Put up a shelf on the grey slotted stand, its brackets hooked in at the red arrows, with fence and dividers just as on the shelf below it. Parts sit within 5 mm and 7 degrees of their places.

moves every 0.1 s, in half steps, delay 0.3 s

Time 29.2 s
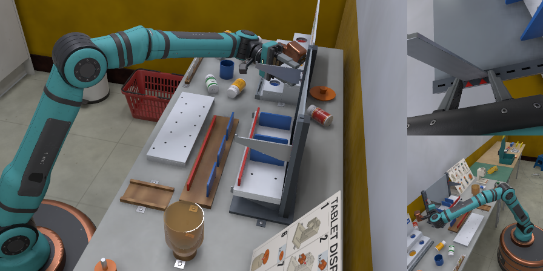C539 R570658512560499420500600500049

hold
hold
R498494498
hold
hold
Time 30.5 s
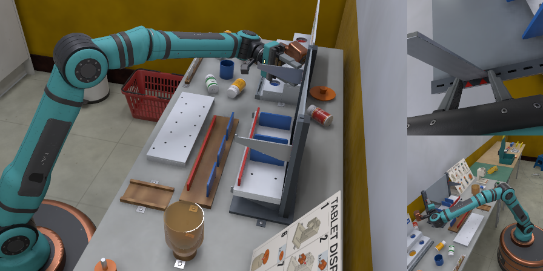C539 R571658512560500420500600500049

hold
hold
hold
hold
R498498498500502500511
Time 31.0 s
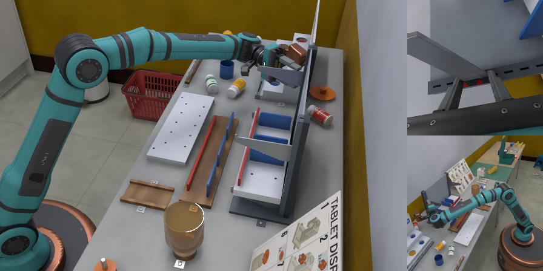C539 R571660512560499420500600499049

hold
hold
hold
R491496507
R481496521
R464498539500498500500
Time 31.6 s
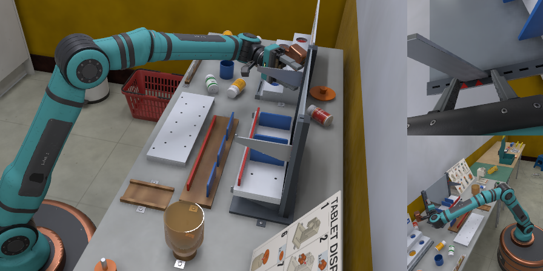C539 R572660511559499420500600499060

R443502558500496500500
R420510565500492500500
R399518564502488502500
R383526555502482502500
R372532542501478504500
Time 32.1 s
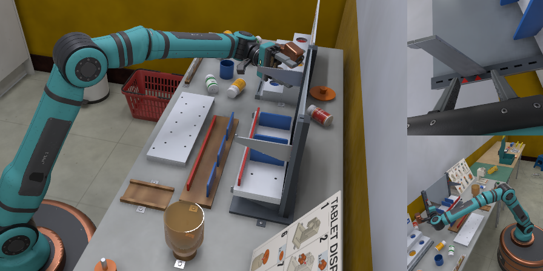C539 R567661517560499420500600499060

R366536529501476504460
R364538516503476505460
R365540508503474505460
R365542500505474505500
R365542496505474505500
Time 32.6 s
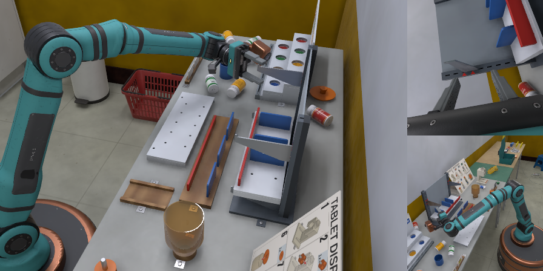C539 R545666527569501428499600499060

R364542492505476505464
R364540492503476505500
R364540492503476505500
R364540492503474505500
R364542490503474507500
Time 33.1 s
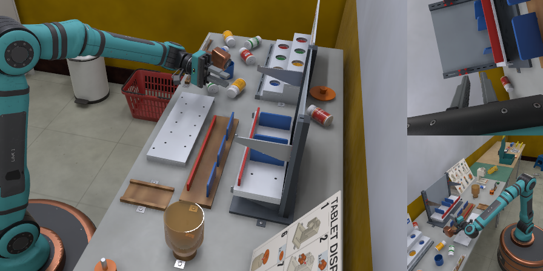C539 R518675528581504442496600501020

R364542490503474507500
R364542490505476505500
R366540492505476505500
R368540492503476505500
R380536492503478505500
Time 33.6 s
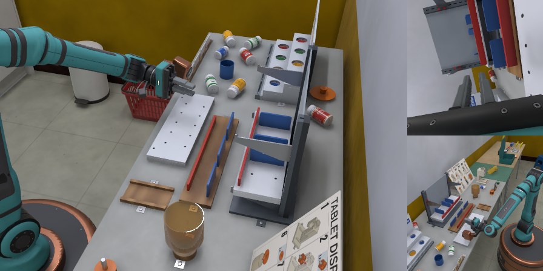C539 R491684527590508457492600502016

R402530493501482504500
R434520494502488502500
R464510497
hold
hold
